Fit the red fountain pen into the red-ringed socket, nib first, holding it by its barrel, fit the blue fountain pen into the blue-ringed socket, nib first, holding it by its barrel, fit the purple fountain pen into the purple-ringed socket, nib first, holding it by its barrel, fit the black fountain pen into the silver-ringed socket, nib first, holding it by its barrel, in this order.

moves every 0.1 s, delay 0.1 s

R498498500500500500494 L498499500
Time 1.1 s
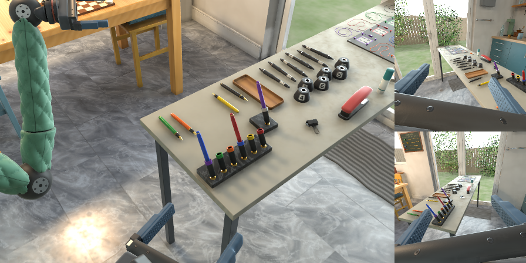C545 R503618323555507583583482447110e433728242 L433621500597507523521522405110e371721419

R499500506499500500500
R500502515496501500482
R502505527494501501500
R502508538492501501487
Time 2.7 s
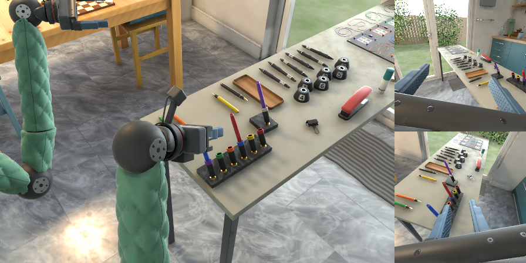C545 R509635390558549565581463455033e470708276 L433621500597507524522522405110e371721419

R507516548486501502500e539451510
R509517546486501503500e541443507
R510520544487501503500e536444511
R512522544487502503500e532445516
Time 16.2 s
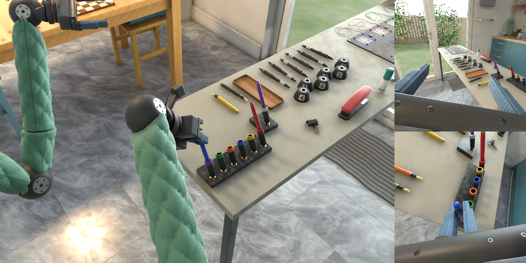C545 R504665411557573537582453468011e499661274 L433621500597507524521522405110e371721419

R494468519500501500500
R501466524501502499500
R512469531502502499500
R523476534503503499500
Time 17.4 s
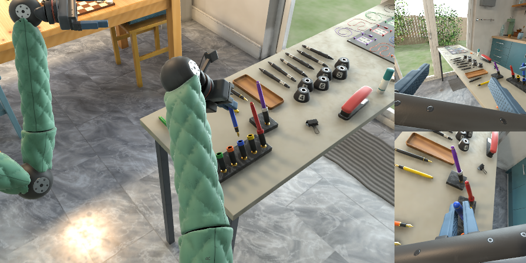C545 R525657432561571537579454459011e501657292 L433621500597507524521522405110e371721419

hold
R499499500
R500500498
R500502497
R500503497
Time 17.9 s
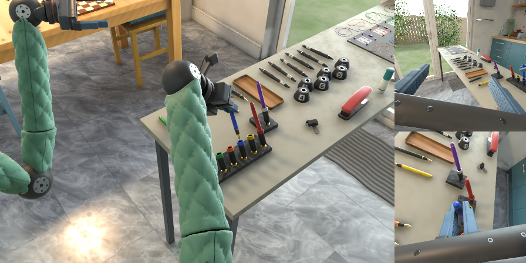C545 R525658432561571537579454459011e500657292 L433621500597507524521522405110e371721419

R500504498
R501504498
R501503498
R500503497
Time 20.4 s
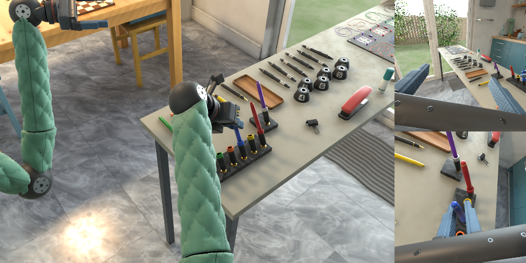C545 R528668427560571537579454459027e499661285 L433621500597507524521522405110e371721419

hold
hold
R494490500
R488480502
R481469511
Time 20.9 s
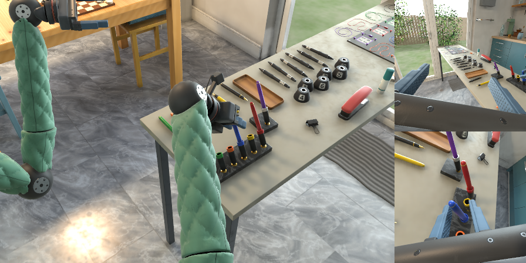C545 R528667427560571537579454459033e499661285 L433621500597507524521522405110e371721419

R479465522499502499500
R486462534499503499500
R498467540499503499500
R512476543499503499500
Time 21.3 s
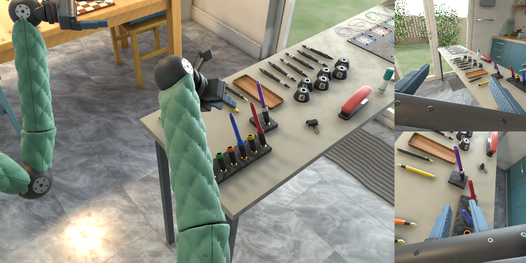C545 R521654435562570535577453458033e501656298 L433621500597507524521522405110e371721419

R523486544499503499500
R531499542499503499500
R535509537499503498500
R536519530500503498500
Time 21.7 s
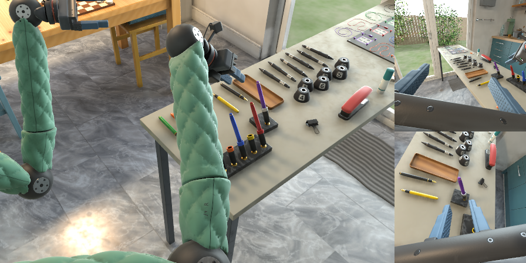C545 R531649455564571530575451455033e498648320 L433621500597507524521522405110e371721419

R532525523500502499500e496492521
R524523513500501499500e499490511 L499498499
R516516505
R506510500
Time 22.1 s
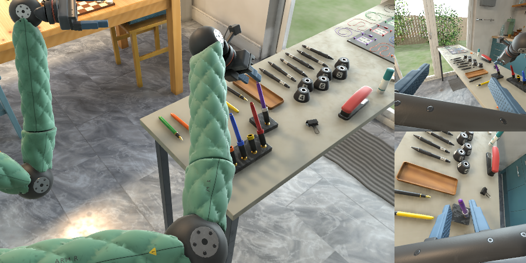C545 R544658464566570528573450453033e498645325 L433621500597507524522522405110e371721419

hold
hold
hold
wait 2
R500499499
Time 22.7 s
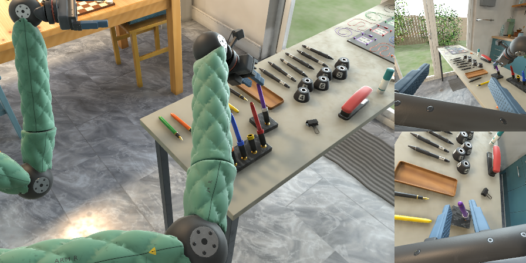C545 R545660464566570528573450453033e498646325 L433621500597507524521522405110e371721419

hold
hold
hold
R502503499
R506509498500501500500
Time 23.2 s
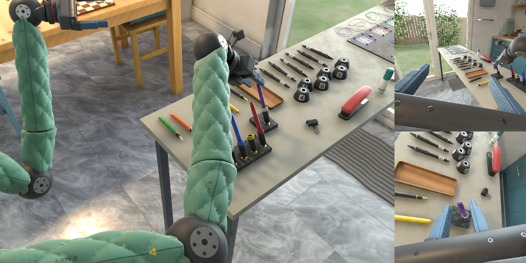C545 R545660464566570528573450453033e498646325 L433621500597507524521522405110e371721419

R508513498
R508513498
R507511498
R506508498
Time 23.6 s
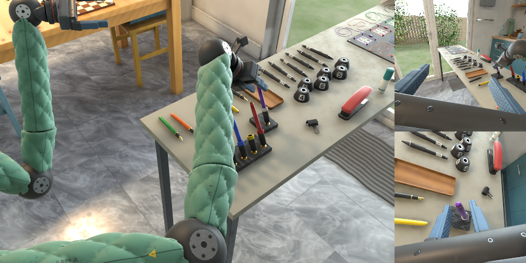C545 R549666463566570527572450453033e497649324 L433621500597507524521522405110e371721419

hold
R500500499
hold
R499499500500500500475
hold
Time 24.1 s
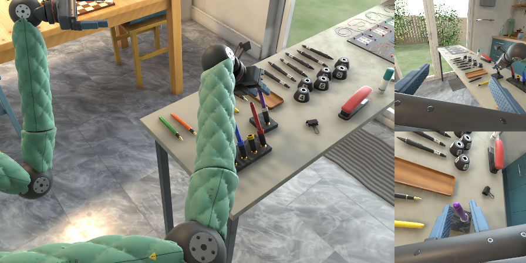C545 R550668463566570528572450453033e497649324 L433621500597507524521522405110e371721419

hold
hold
hold
hold
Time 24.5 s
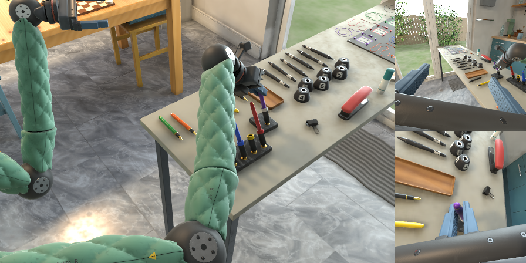C545 R550668463566570527573450453011e497649324 L433621500597507524521522405110e371721419

R499498500500500500496
R499498500500500500504
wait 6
R498497500
hold
hold
hold
R496490504
R493481509
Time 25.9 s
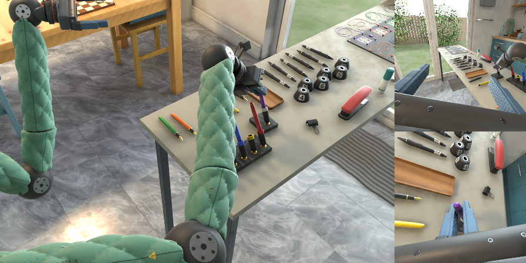C545 R550668463566570528573450453011e497649324 L433621500597507524521522405110e371721419

R489473512
R485470510
R473469501
R461470490500499500500
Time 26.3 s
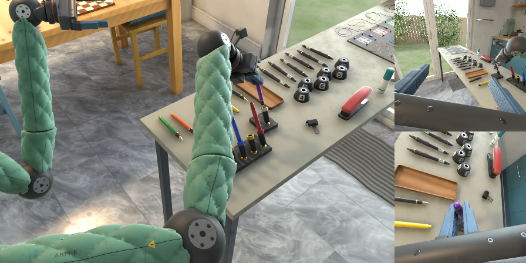C545 R546659467566570528573450453011e497645328 L433621500597507524521522405110e371721419

R456473482
R454474477500499501500
R454477474500499501500
R455480470500498501500e507493479
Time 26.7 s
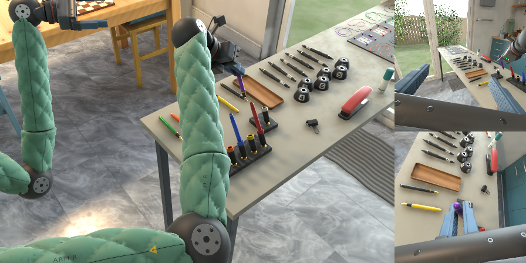C545 R529648461566570529573450454011e499642323 L433620500597507524521522405110e371721419

R457486465500498501500e509488473
R460491459500498501500e508493469
R465500454500498502500e506504464
R471507451500498502500
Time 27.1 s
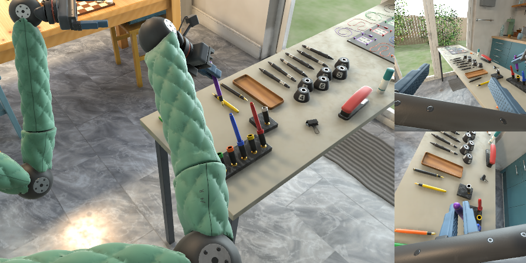C545 R512642446565570531575451455011e503639312 L433621500597507523521522405110e371721419

R478515450500498502500
R483522450500498501500
R490524456500498501500
R494524464500498501500
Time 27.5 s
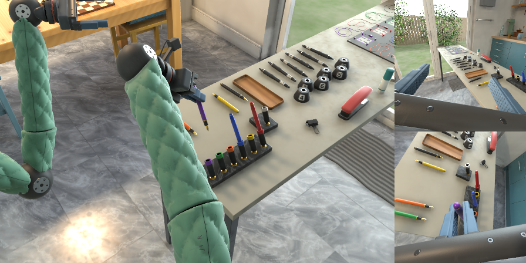C545 R502648426562571534577452457011e504643292 L433620500597507523521522405110e372721419

R498520477
R500516486
R500507494 L498499501
L498499501
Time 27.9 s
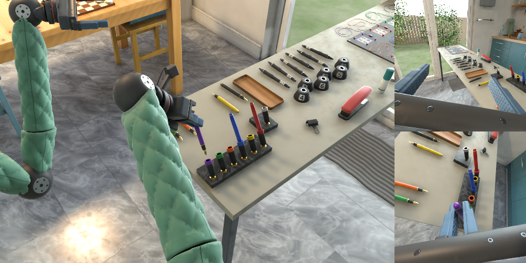C545 R502656415561571535578453459011e503647280 L433620499597507524521522405110e371721419

R499498500
hold
R499499500
R499500499
R500502499
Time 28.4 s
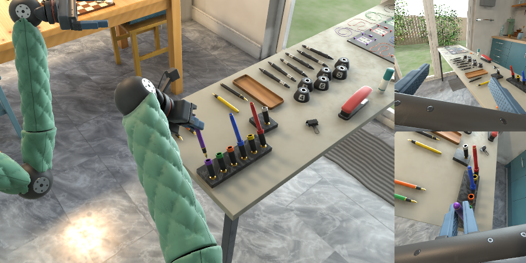C545 R502657414561571535578453459011e503648278 L433621500597507523521522405110e372721419

R501503499 L499499500
R501503498
R501503498
R500503498
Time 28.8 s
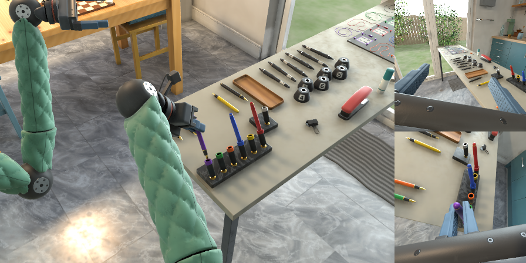C545 R503659414561571535578453459011e503648277 L433621500597507524521522405110e372721419

R500503498
R500503498
R501503498
R501503498
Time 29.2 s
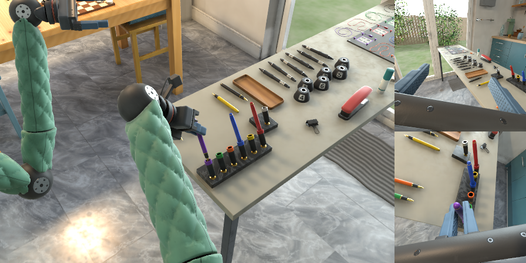C545 R503661413561571535578453459011e503649276 L433621500597507524521522405110e371721419

R500503498
R500503498
R500503498
R500502498
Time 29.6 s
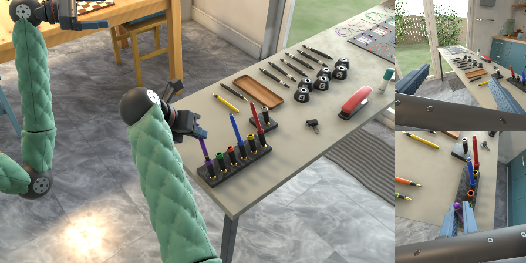C545 R504663412561571535578453459011e502650274 L433621500597507524521522405110e371721419

R500503498
R500503498
R501503498
R501502498
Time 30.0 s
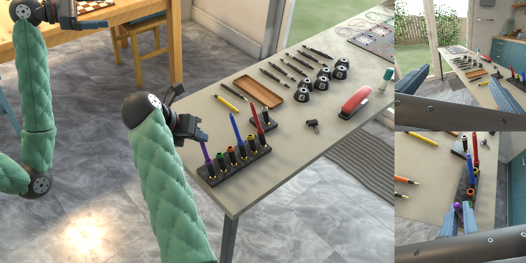C545 R505665411561571535578453459011e502651272 L433621500597507524521522405110e371721419

R500503498
R500504498
R501504498
R501502498
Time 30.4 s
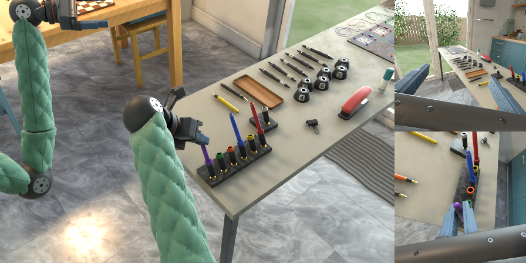C545 R505667410561571535578453459011e502651272 L433621500597507524521522405110e371721419

R500501498
hold
hold
hold
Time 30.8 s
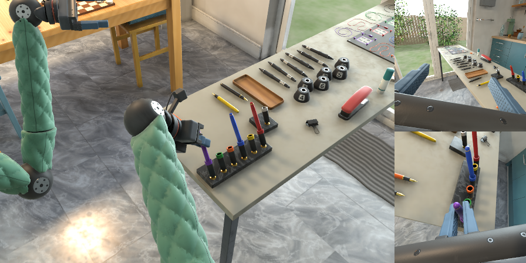C545 R506668409561571535578453459011e502652270 L433621500597507524521522405110e371721419

R498498501500500500522
hold
hold
hold
hold
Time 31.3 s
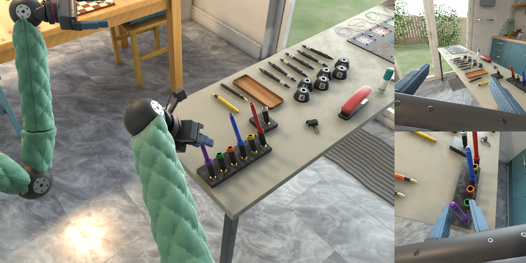C545 R506668410561571535578453459033e502652271 L433621500597507524521522405110e371721419

hold
R494490500 L507502500500502501494
R489481499500500500509 L519507500500505503481
R484471492 L532513499500508506500
R482464483500500500520 L542518499500510508485
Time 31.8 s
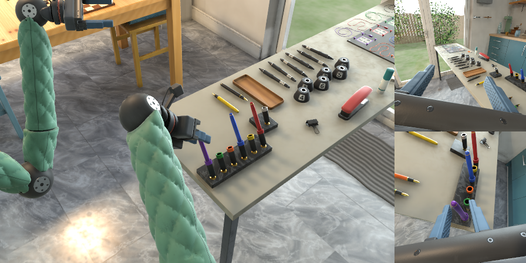C545 R503663409561571535578454459035e502651271 L439623500598510519516523404091e372721420

R484463469 L547521498500511509500
R487468458500500500510e499481465 L548521498500511509486
R492475450 L549521498500512509500
R496479446500500500507 L550522498500513510488
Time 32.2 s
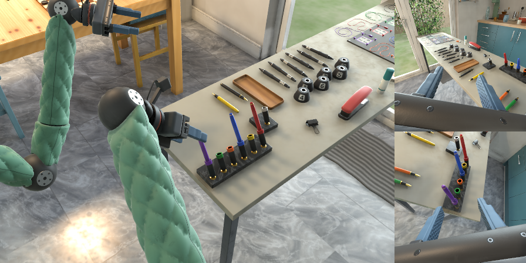C545 R498649392561571535578454459063e502642258 L462633499597525501495524403063e375716426

R498484444 L550523498500514510500
R499486445 L548524499500513510488
R498486447 L547525499500514511500
R496486452 L546526499500514511490
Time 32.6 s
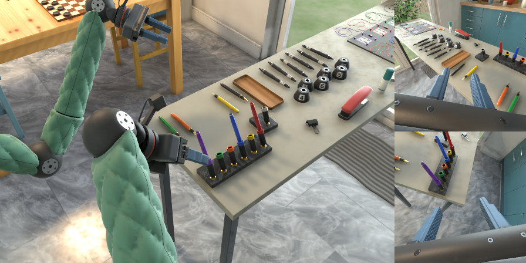C545 R498643369561571536578454459070e495635233 L483644499590539482473521406039e380708434

R495487464 L546527498500515512500
R496490476 L545528499500515512497
R497494489 L545529499500514511500
R498497496 L544532498500514511500
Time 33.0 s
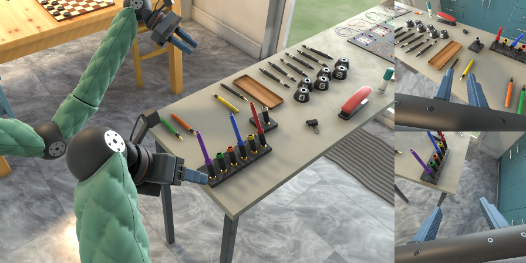C545 R497639358561571535578454459070e490631221 L500655499579551466453515413026e384699441

L542532498500514511500
L540531498500513510500
L538531497500512510500
L533529497500511509500
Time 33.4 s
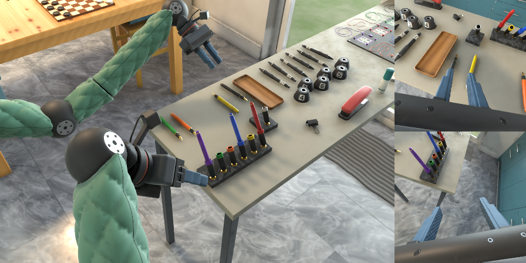C545 R497639358561571535578454459070e490630220 L519669498562562451435506425026e393683448

R498498500 L523522498501508506500
L514515499501505504500
L505507500
L501500499
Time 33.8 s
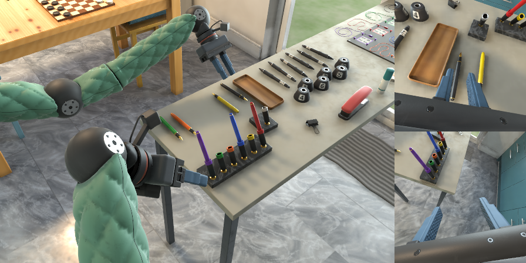C545 R497639358561571535578454459070e490630220 L528678497550567445426500432026e400666453

hold
hold
L500506499
L502514497
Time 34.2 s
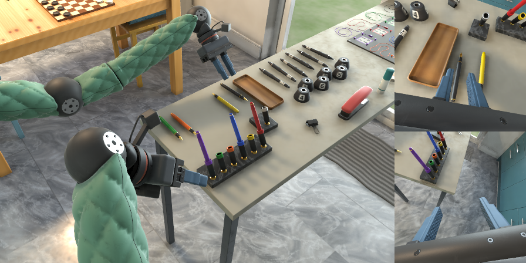C545 R497639358561571535578454459070e490630220 L528679497550567445427500432026e400665453

L502520496
L502520496
L501518496
L500513497
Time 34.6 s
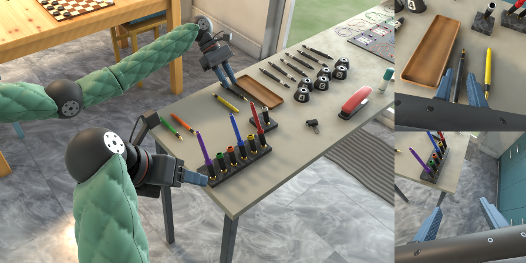C545 R497639358561571535578454459070e490630220 L530687496550567445427500432026e400666452

L499506498
hold
hold
L498498500500500500482
hold
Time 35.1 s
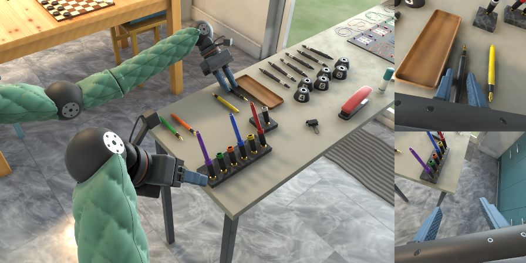C545 R497639358561571535578454459070e490630220 L530690495550567446427500432026e400667451

hold
hold
hold
L498499499500500500496
L498499499500500500504
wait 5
L498490500502501499500
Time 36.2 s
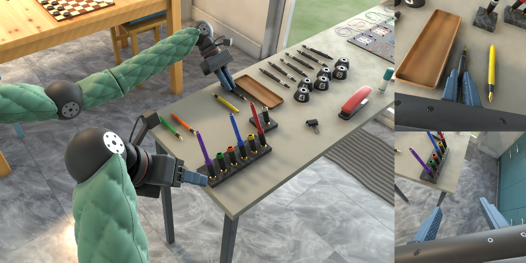C545 R497639358561571535578454459070e490630220 L530690495550567445427500432011e400667451

L498480501504502498500
L497468502508505496500
L495461503511507495500
L494456503513509494500
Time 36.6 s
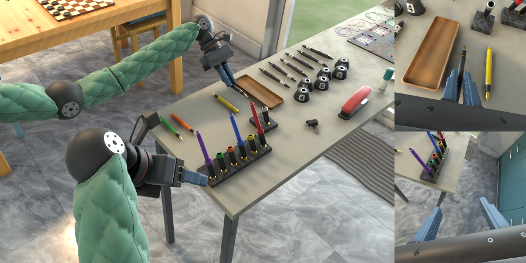C545 R497639358561571535578454459070e490630220 L530682496550570449424508436011e400666452

L495454503515509494500
L496456502515509494500
L496456501515509494500
L496459499514509494500
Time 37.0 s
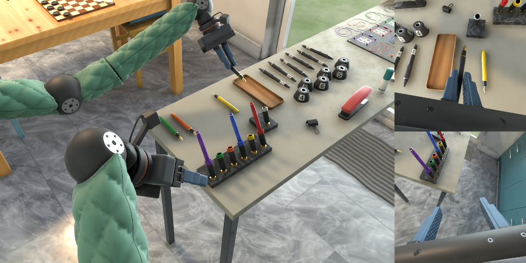C545 R497639358561571535578454459070e490630220 L529666497550575457418525448011e400663454

L497460498514510494500e501482508
L498462497515510494500
L499464496515509493500
L500470493514509493500
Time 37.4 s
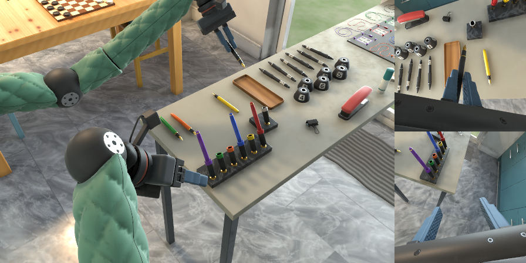C545 R497639358561571535578454459070e490630220 L528648496551580468415543470011e400658457

L500472492514509494500
L501477492513509495500
L502482492512508495500
L502486492511507495500
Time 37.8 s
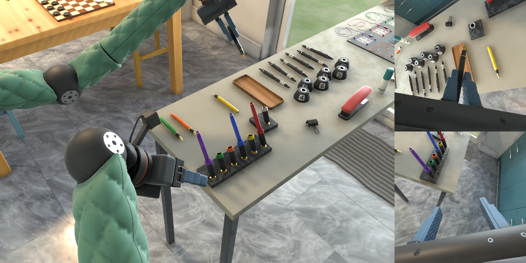C545 R497639358561571535578454459070e490630220 L529639493554581476416553488011e400657458

L502489492511506495500
L502492491510506495500
L503494490510506495500
L504496489510507495500
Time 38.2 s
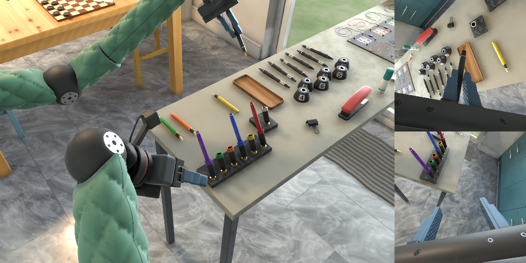C545 R497639358561571535578454459070e490630220 L531635489558580485420559507011e400658458

L505498488511507495500
L506502486512508495500
L507505484514509494500
L508508482515509494500
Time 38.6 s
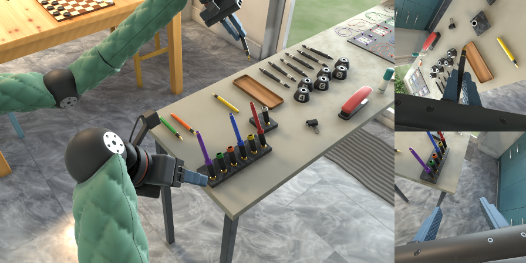C545 R497639358561571535578454459070e490630220 L534635484562578492426562526011e398662457

L508512482514509494500
L509516481514509494500
L509519480515509493500
L509522479515509493500
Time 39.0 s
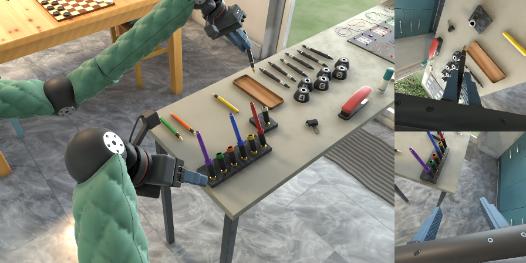C545 R497639358561571535578454459070e490630220 L538641476568573500436560548011e396670455

L509525479514509493500
L510528480513509494500
L509529481512508495500
L507523485508505497500e496511495
